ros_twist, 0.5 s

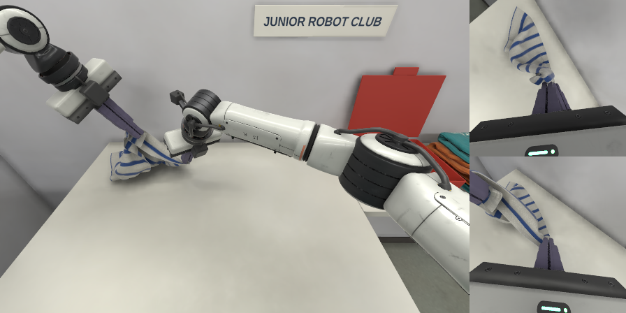R 619 145 849, 43 33 -84, 55 -83 -4, 3. L 593 252 962, 31 -30 -90, 76 -49 42, 2. Base. Head 0 40. Camera 155 0 1249, 76 0 -65, 0 -100 0

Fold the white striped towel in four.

right_twist: {linear: {x: -0.050, y: -0.063, z: 0.112}, angular: {x: 0.09, y: 0.08, z: -0.19}}
right_gripper: {position: 0.005}
left_twist: {linear: {x: -0.036, y: -0.030, z: 0.063}, angular: {x: 0.14, y: -0.12, z: -0.39}}
left_gripper: {position: 0.000}
cmd_vel: {linear: {x: 0.000, y: 0.000}, angular: {z: 0.000}}
head: {pan: 0.00, tilt: 0.00}
